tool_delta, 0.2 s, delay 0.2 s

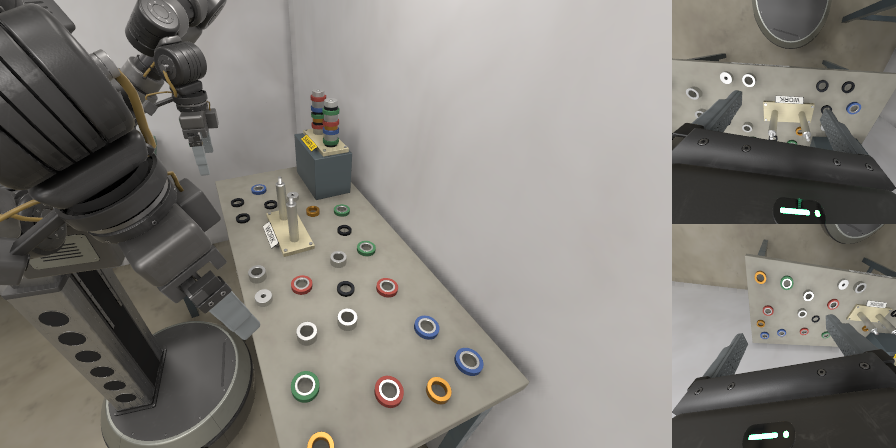R -122 255 213, 20 96 19, -70 1 72, 110. L -310 351 696, 0 100 0, -23 0 97, 110. Base. Camera 667, 1 62 78, 100 -1 0

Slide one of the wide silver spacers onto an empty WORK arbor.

R546474527500477446500 L500500500
